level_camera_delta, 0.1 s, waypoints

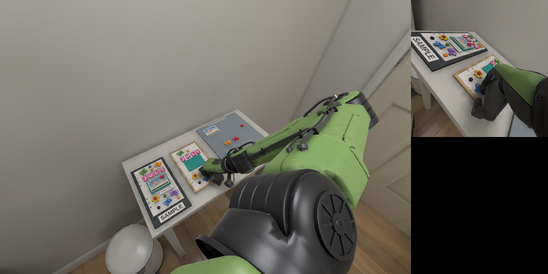R 22 663 352, -4 100 -8, -82 1 58, 12, tips 18 28 107, 17 66 108, 7 44 74, -10 40 66. Base. Head -51 48. Camera 669, 0 75 67, 100 0 0

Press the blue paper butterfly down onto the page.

R500504500501500502499t500500500i500500500m500500500r500500500 B500500500 E505501
